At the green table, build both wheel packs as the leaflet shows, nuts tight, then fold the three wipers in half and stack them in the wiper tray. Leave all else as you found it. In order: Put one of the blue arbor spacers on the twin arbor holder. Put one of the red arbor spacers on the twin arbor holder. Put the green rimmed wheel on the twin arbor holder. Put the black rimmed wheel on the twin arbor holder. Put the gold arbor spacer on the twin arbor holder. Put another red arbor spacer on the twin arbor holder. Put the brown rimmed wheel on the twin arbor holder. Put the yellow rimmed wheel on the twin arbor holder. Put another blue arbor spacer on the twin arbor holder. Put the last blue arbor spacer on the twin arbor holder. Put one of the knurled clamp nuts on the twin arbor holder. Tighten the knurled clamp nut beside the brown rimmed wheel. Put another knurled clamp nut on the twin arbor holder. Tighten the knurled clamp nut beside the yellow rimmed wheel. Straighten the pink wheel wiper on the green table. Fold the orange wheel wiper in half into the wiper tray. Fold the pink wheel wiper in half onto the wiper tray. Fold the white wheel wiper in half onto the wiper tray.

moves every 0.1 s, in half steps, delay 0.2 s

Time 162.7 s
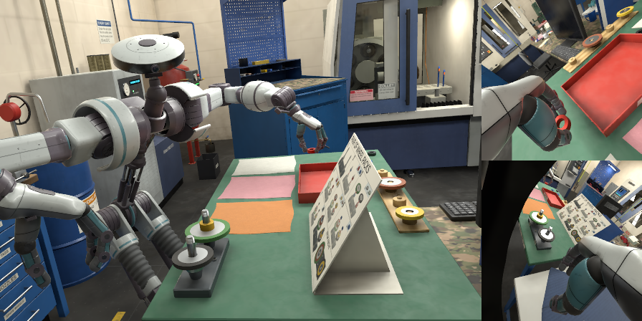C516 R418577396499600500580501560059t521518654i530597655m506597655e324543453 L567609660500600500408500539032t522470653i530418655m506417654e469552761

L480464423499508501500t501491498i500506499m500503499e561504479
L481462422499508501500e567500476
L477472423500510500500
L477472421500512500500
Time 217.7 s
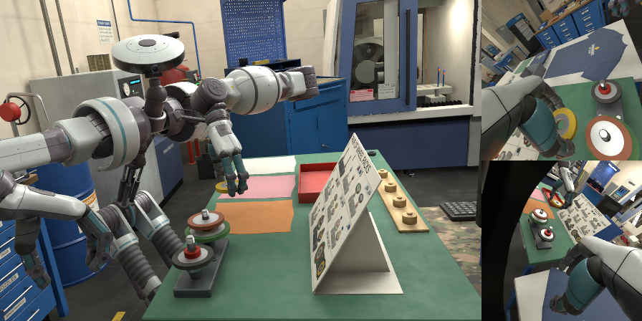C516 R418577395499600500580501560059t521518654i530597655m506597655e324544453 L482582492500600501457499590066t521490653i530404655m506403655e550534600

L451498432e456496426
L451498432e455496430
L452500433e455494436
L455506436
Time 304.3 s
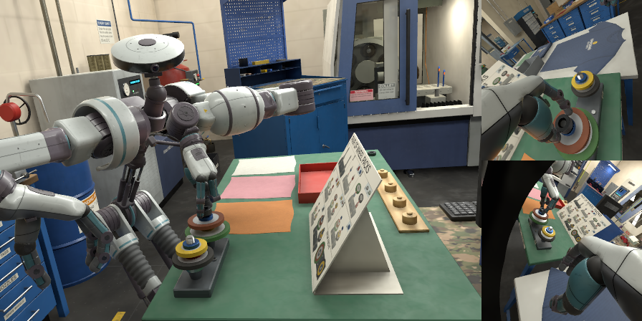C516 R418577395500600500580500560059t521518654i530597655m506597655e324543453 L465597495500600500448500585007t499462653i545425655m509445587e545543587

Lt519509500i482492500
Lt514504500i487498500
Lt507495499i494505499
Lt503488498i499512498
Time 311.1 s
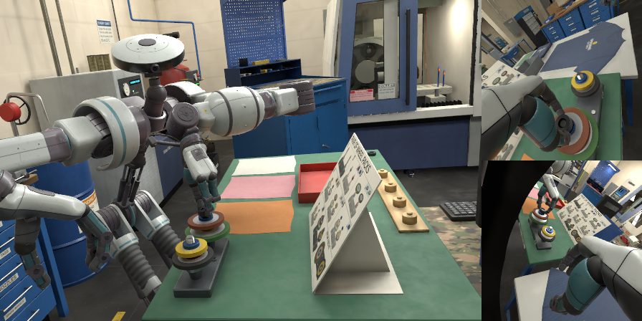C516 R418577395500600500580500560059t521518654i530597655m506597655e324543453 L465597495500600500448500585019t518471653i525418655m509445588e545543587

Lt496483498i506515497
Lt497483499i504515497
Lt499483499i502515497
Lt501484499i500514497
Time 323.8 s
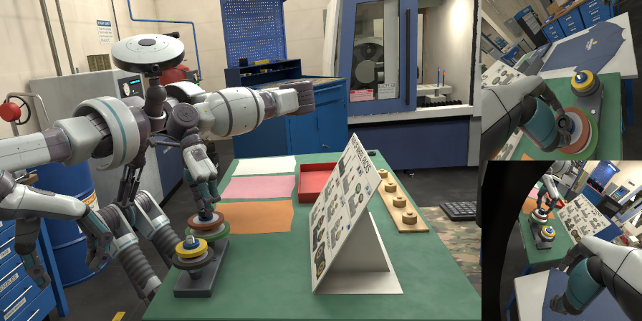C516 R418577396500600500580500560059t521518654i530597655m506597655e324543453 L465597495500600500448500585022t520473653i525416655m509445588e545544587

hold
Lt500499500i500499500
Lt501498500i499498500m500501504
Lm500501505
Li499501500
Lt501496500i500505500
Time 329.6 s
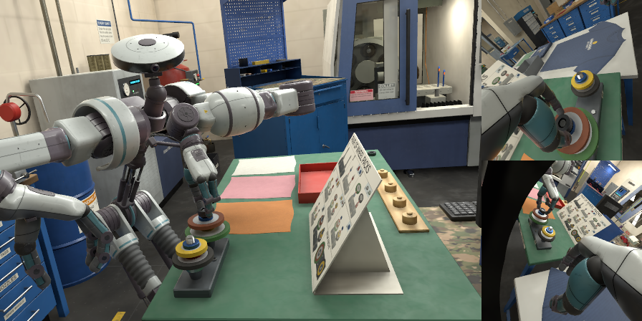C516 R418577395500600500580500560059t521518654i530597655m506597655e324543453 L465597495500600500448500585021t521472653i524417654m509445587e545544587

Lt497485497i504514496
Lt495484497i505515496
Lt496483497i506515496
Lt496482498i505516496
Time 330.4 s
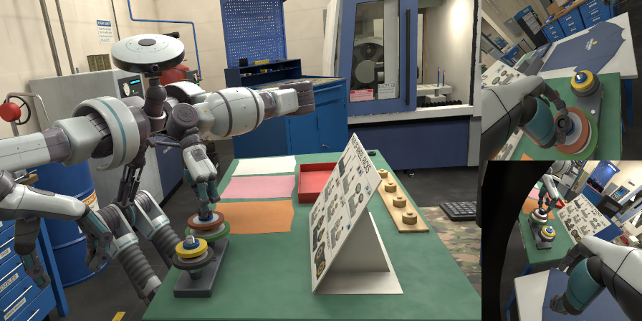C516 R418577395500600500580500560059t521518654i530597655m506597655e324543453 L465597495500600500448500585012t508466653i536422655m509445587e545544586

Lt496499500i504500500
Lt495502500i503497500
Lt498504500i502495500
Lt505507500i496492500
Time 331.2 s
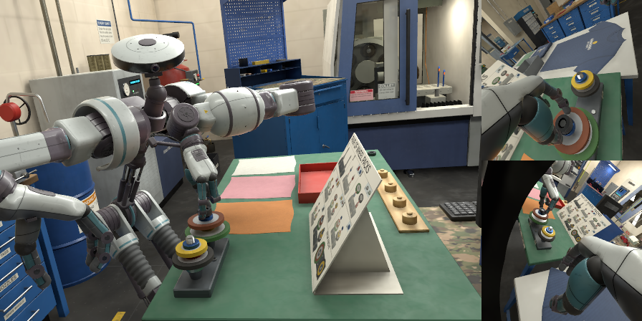C516 R418577395500600500580500560059t521518654i530597655m506597655e324543453 L465597495500600500448500585016t505468654i539419655m509445587e545544587

Lt504489498i498512498
Lt502484497i500515497
Lt499485497i502514497
Lt498485497i503514497
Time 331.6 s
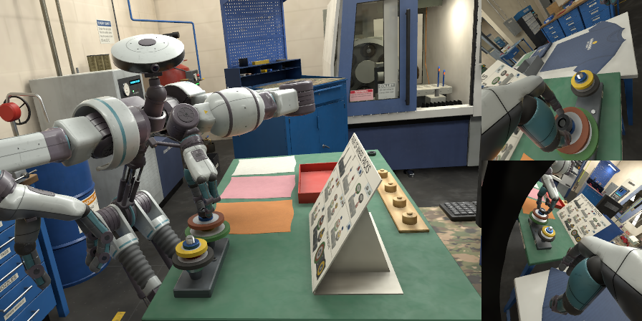C516 R418577395500600500580500560059t521518654i530597655m506597655e324543453 L465598495500600500448500585020t520472653i524418654m509445587e545544587

Lt497484498i505514497
Lt496483498i506515497
Lt496482497i506515496
Lt496481498i505516496
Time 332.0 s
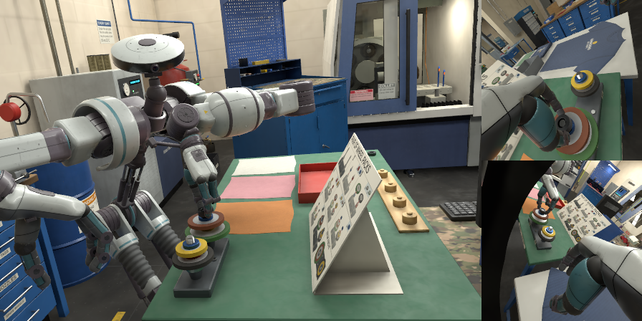C516 R418577395500600500580500560059t521518654i530597655m506597655e324543453 L465598495500600500448500585018t517471653i526419655m509445587e545544587

Lt498480498i503517496
Lt500480498i502517496
Li499516496
Lt497497500i504502500
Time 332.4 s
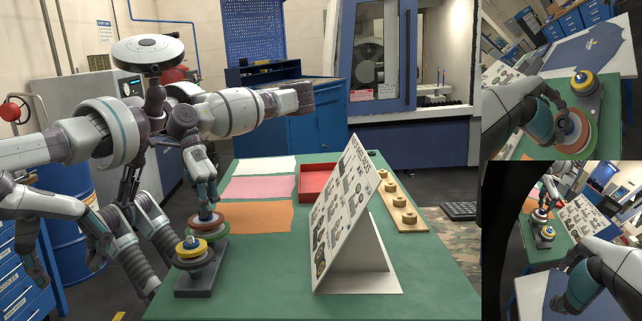C516 R418577395500600500580500560059t521518654i530597655m506597655e324543453 L465597495500600500448500585010t506465653i537424655m509445587e545544586

Lt495501500i504498500
Lt496502500i504497500
Lt502505500i499494500
Lt511509500i490490500
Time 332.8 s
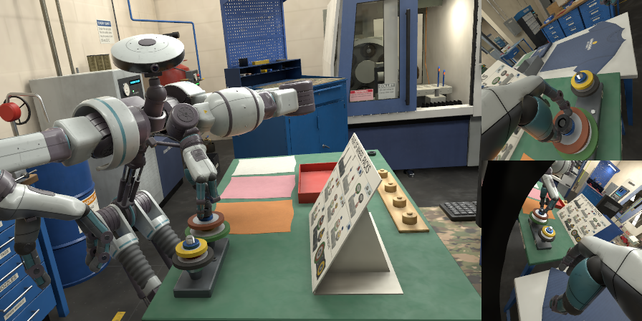C516 R418577396500600500580500560059t521518654i530597655m506597655e324543453 L465597495500600500448500585006t500462653i544427655m509445587e545544587

Lt518511500i483489500
Lt518509500i482493500
Lt512501500i489501500
Lt506491499i496509499
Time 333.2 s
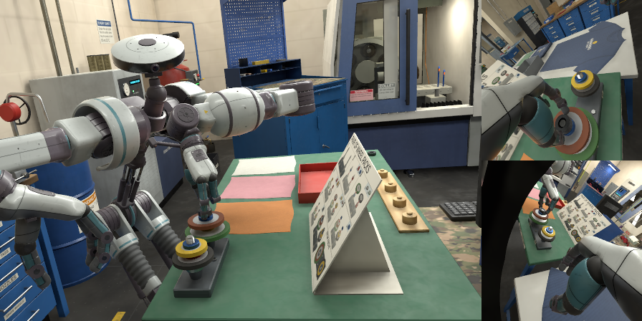C516 R418577395500600500580500560059t521518654i530597655m506597655e324543453 L465598495500600500448500585019t510470654i535416655m509445587e545544587

Lt502485497i500515497
Lt499484497i502515497
Lt498485497
Lt497485497i504514496
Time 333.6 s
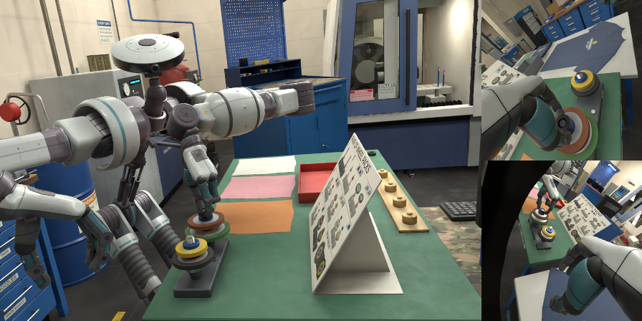C516 R418577395500600500580500560059t521518654i530597655m506597655e324543453 L465598495500600500448500585019t521471653i524418655m509445587e545544587

Lt496484497i505515496
Lt496482498i506515496
Lt496481498i506516496
Lt497480498i504517496
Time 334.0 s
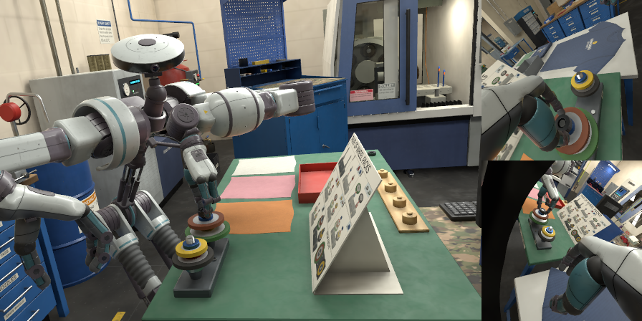C516 R418577395500600500580500560059t521518654i530597655m506597655e324543453 L465598495500600500448500585018t516470653i527419655m509445587e545544586

Lt499480498i502517496
Lt502481499i500517496
Lt496496500i504503500
Lt496499500i504500500
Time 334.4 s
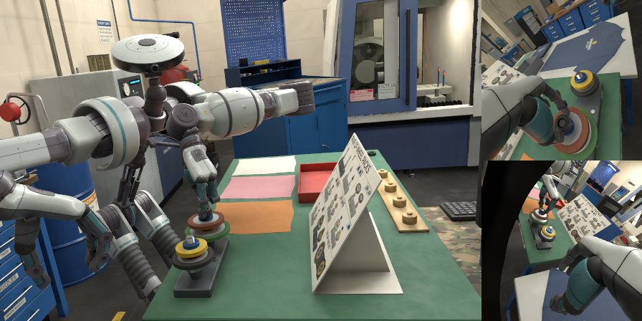C516 R418577396500600500580500560059t521518654i530597655m506597655e324543453 L465598495500600500448500585009t505464653i538425655m509445587e545544586

Lt496501500i504497500
Lt499503500i501496500
Lt507508500i494491500
Lt515511500i485490500
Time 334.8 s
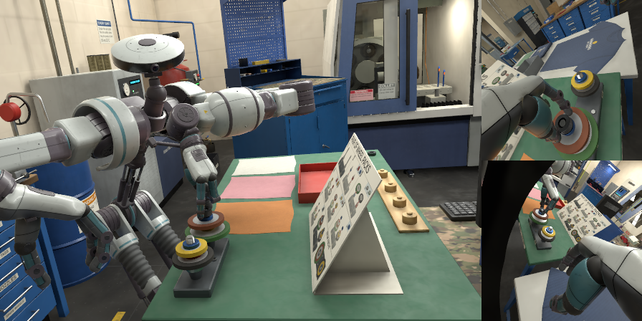C516 R418577395500600500580500560059t521518654i530597655m506597655e324543453 L465598495500600500448500585006t499462653i544426655m509445587e545544587

Lt519510500i481491500
Lt515504499i486497499
Lt508495499i494506499
Lt503487498i499513498
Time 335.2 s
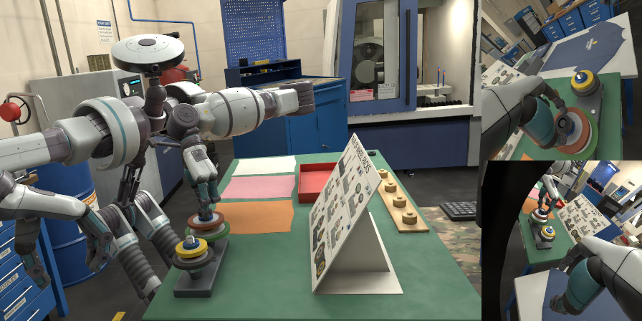C516 R418577396500600500580500560059t521518654i530597655m506597655e324543453 L465598495500600500448500585022t513472654i530415655m509445587e545544587

Lt502484497i501515497
Lt499485497i502514497
Lt498485497i504514496
Lt496484497i505515496
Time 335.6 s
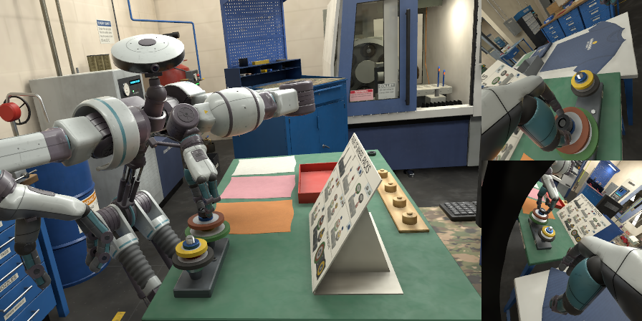C516 R418577396500600500580500560059t521518654i530597655m506597655e324543453 L465598495500600500448500585019t520471653i523418655m509445587e545544587

Lt496483497i506515496
Lt496482498i506516496
Lt497481498i505517496
Lt498480498i503517496
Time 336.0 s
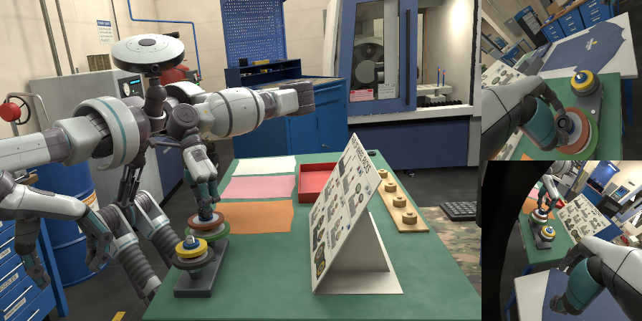C516 R418577395500600500580500560059t521518654i530597655m506597655e324543453 L465598495500600500448500585017t514470653i529419655m509445587e545544587

Lt501481499i501517497
Lt503482499i498516496
Lt497498500i504501500
Lt495501500i504497500
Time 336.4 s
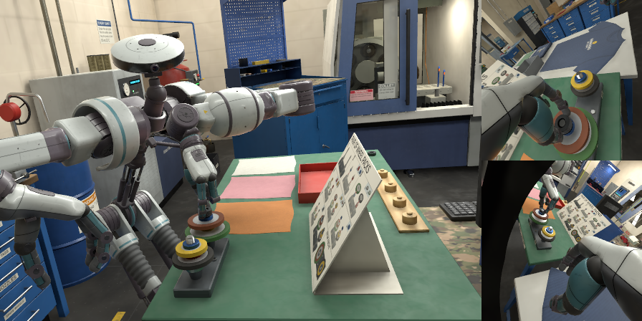C516 R418577396500600500580500560059t521518654i530597655m506597655e324543453 L465597495500600500448500585007t504463653i540426655m509445587e545544586

Lt497503500i503496500
Lt503506500i497493500
Lt513510500i489490500
Lt519511500i482490500
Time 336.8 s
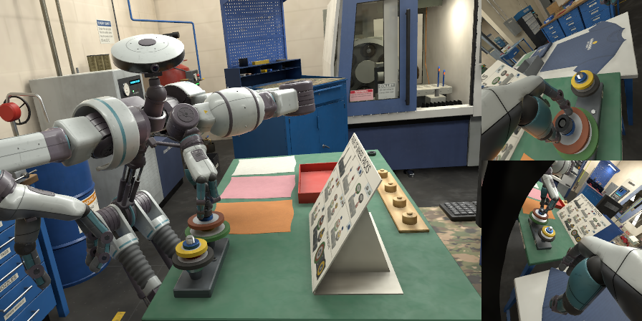C516 R418577395500600500580500560059t521518654i530597655m506597655e324543453 L465598495500600500448500585007t498463653i545425655m509445587e545544587

Lt517507500i484495500
Lt510499499i490502499
Lt505490498i497511498
Lt503484497i501515497
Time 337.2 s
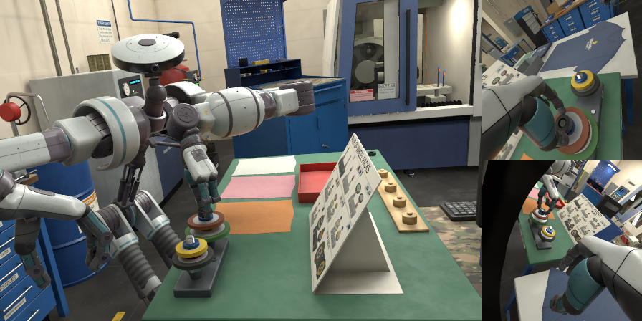C516 R418577396500600500580500560059t521518654i530597655m506597655e324543453 L465598495500600500448500585024t517474654i527414655m509445587e545544587

L500500500t499485497i502515497
Lt498485498i503514497
Lt497484498i504514497
Lt496483497i506515496
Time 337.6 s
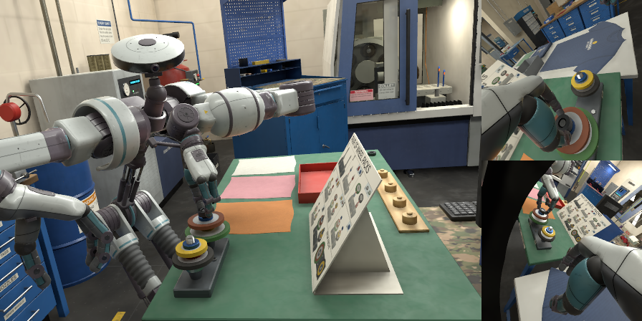C516 R418577395500600500580500560059t521518654i530597655m506597655e324543453 L465598495500600500448500585019t520471653i524418655m509445587e545544587

Lt496482497i506516496
Lt496481498i505517496
Lt498481498i504517496
Lt500480499i502517496
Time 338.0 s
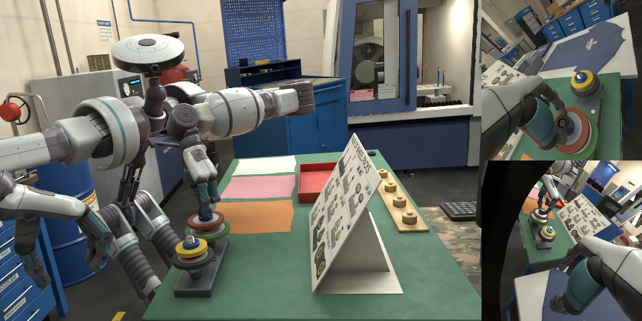C516 R418577395500600500580500560059t521518654i530597655m506597655e324543453 L465598495500600500448500585015t511468653i532421655m509445587e545544587

Lt502481499i499516496
Lt496496500i503503500
Lt496500500i504499500
Lt496502500i504498500
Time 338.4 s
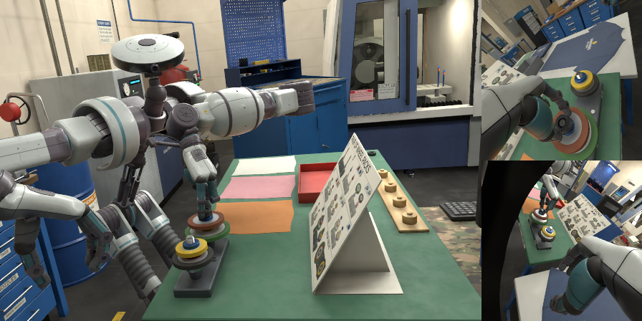C516 R418577396500600500580500560059t521518654i530597655m506597655e324543453 L465597495500600500448500585004t502461654i541427655m509445587e545544586

Lt501505500i500495500
Lt509509500i492491500
Lt517511500i484489500
Lt519509500i482492500
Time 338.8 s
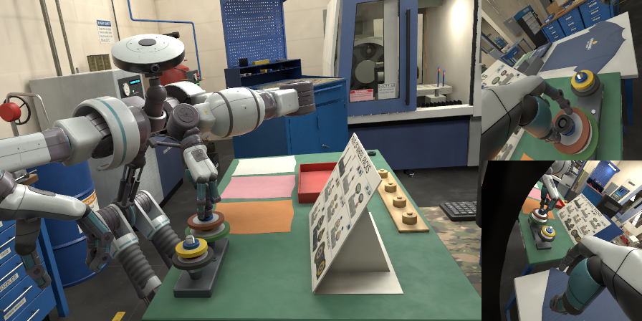C516 R418577395499600500580500560059t521518654i530597655m506597655e324543453 L465598495500600500448500585010t500464654i544423655m509445587e545544587

Lt513503499i488499499
Lt507493499i495508499
Lt503486498i500514498
Lt502484497i501515497
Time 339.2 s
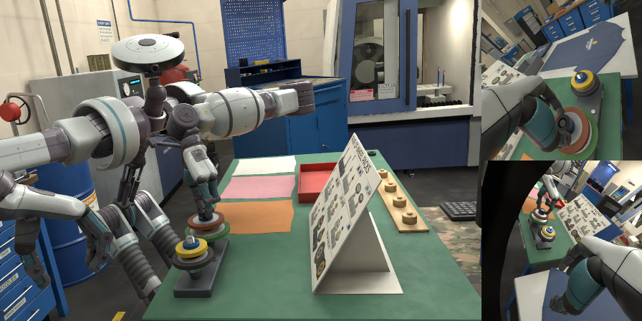C516 R418577395500600500580500560059t521518654i530597655m506597655e324543453 L465598495500600500448500585022t520473653i524415654m509445587e545544587

Lt498485497i502514496
Lt497485497i503514496
Lt496484497i505515496
Lt495483497i506515496
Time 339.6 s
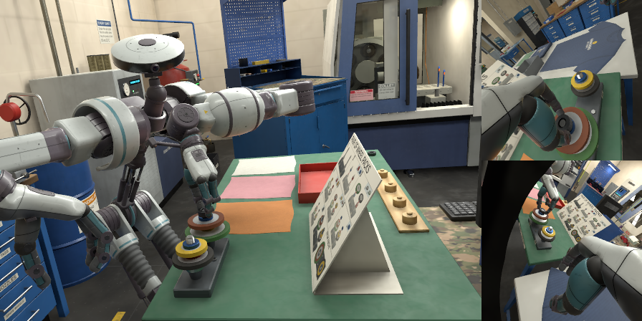C516 R418577395500600500580500560059t521518654i530597655m506597655e324543453 L465598495500600500448500585019t520471653i524418655m509445587e545544587

Lt495481498i506516496
Lt496480498i505517496
Lt498480498i503518496
Lt501481498i501517496
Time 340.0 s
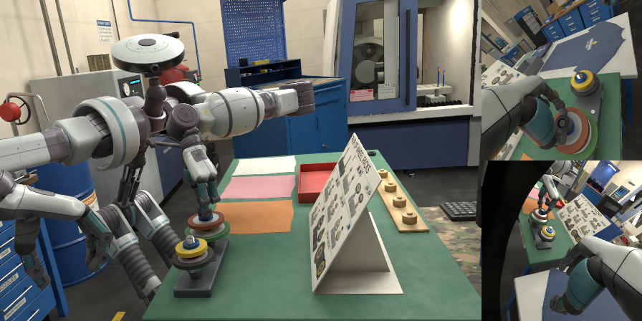C516 R418577395500600500580500560059t521518654i530597655m506597655e324543453 L465598495500600500448500585014t509467653i534421655m509445587e545544586

Lt503482499i498516496
Lt496499500i504500500
Lt495502500i504497500
Lt498504500i502495500
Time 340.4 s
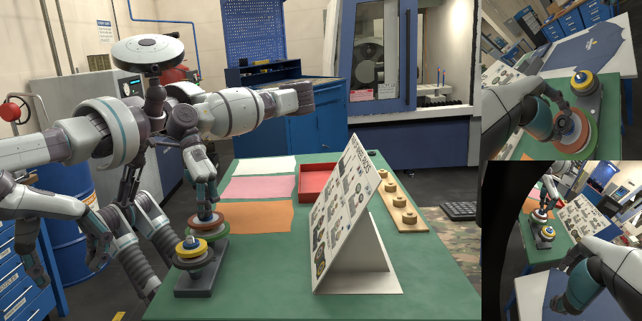C516 R418577396500600500580500560059t521518654i530597655m506597655e324543453 L465597495500600500448500585003t501461653i542428655m509445587e545544586

Lt505508500i495492500
L500502500t514511500i487490500
Lt519510500i482491500
Lt516505500i485496500
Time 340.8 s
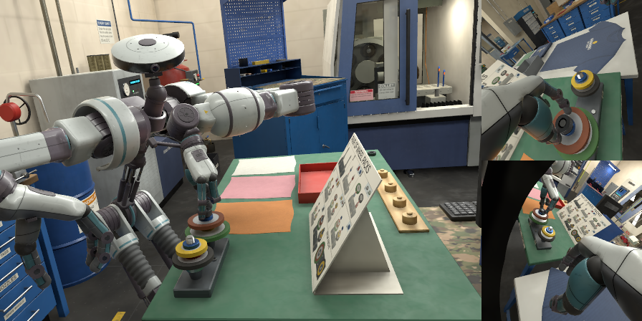C516 R418577395500600500580500560059t521518654i530597655m506597655e324543453 L465598495500600500448500585013t502466654i541421655m509445587e545544587

Lt509497499i492504499
Lt504488498i498512498
Lt503484497i501515497
Lt499485497i502514497
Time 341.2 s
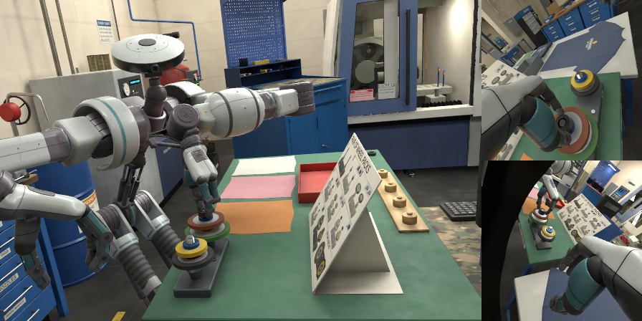C516 R418577395500600500580500560059t521518654i530597655m506597655e324543453 L465598495500600500448500585021t520472653i524417654m509445587e545544587

Lt498485498i503514497
Lt497484497i505514496
Lt496483497i506515496
Lt496482497i506516496
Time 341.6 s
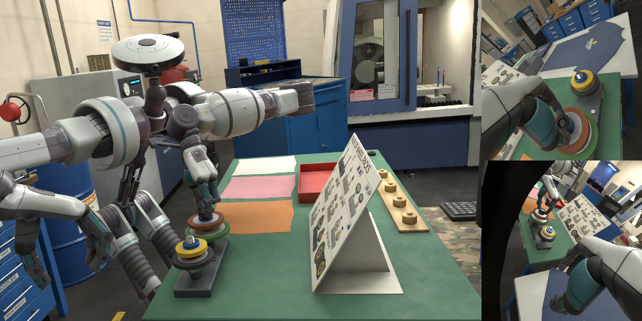C516 R418577395500600500580500560059t521518654i530597655m506597655e324543453 L465598495500600500448500585019t518471653i525418655m509445587e545544587

Lt497481498i505517496
Lt498480498i504517496
Lt500480499i502517496
Li499516496
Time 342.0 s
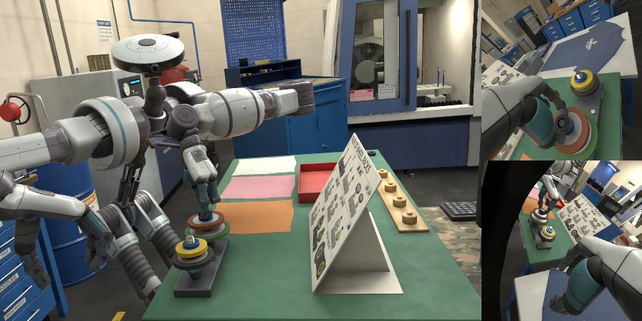C516 R418577395500600500580500560059t521518654i530597655m506597655e324543453 L465598495500600500448500585012t507466653i536423655m509445587e545544586

Lt496497500i503502500
Lt496501500i504498500
Lt496502500i503497500
Lt502506500i499494500
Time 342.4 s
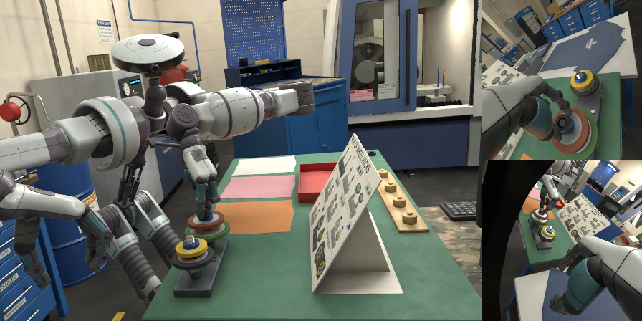C516 R418577396500600500580500560059t521518654i530597655m506597655e324543453 L465598495500600500448500585005t500461653i543427655m509445587e545544586

Lt511510500i490490500
Lt518511500i483489500
Lt518509499i482493500
Lt512501499i489501499
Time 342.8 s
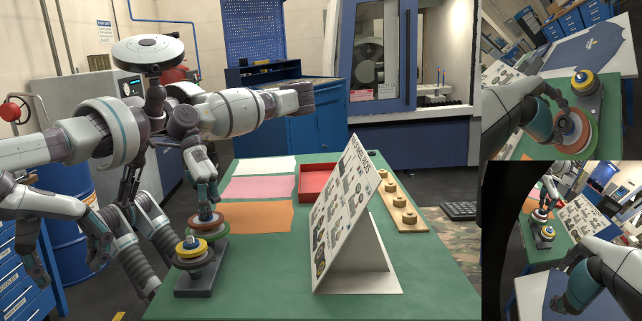C516 R418577395500600500580500560059t521518654i530597655m506597655e324543453 L465598495500600500448500585016t506469654i538418655m509445587e545544587

Lt506491499i496509499
Lt503485498i501515498
Lt499484497i502515497
Lt498485497
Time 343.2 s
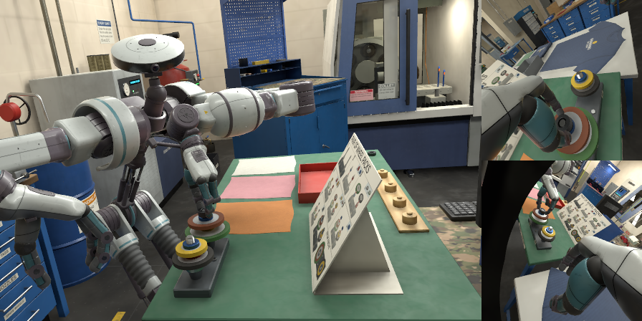C516 R418577395500600500580500560059t521518654i530597655m506597655e324543453 L465598495500600500448500585020t521472653i524417654m509445587e545544587

Lt497485497i504514496
Lt496484497i505515496
Lt495482498i506515496
Lt496481498i506516496
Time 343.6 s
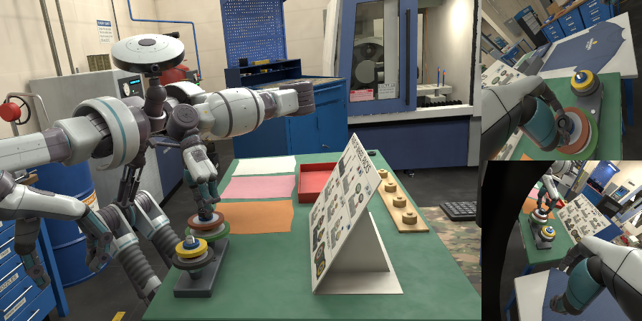C516 R418577395500600500580500560059t521518654i530597655m506597655e324543453 L465598495500600500448500585018t517471653i526419655m509445587e545544587

Lt498480498i505517496
Lt500480498i503517496
Lt502481499i500517496
Lt496496500i503503500
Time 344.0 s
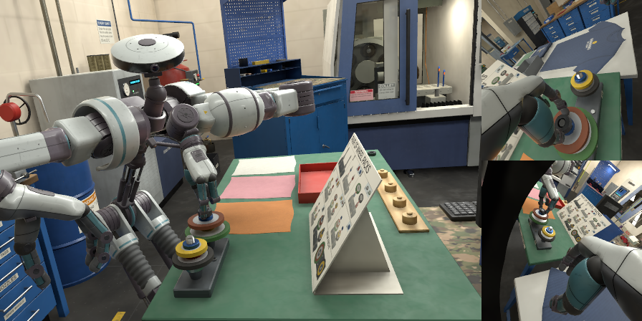C516 R418577396500600500580500560059t521518654i530597655m506597655e324543453 L465598495500600500448500585010t506465653i538424655m509445587e545544586

Lt495499500i503500500
Lt495501499i503498500
Lt499503500i501496500
Lt507508500i494491500
